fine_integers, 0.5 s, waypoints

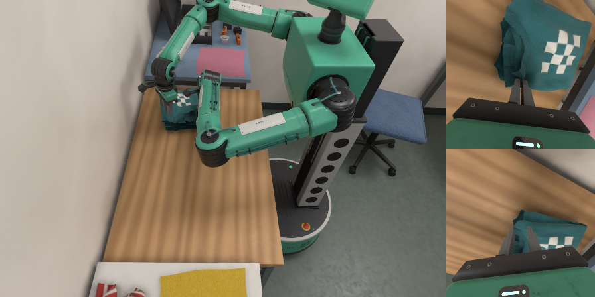R 634 -43 120, -1 0 -100, 52 -86 0, 27. L 498 -96 80, 21 -24 -95, 18 -94 28, 4. Base. Camera 499 923 999, -8 -64 -76, -100 6 5
63406,-4337,12014,30267,8411,-168,2676,49815,-9553,7972,28513,3002,2700,407,0,0,0

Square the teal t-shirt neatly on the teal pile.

64509,-5710,12642,28320,13539,100,3072,49809,-9556,8027,28839,3173,3249,644,-1,1,-4
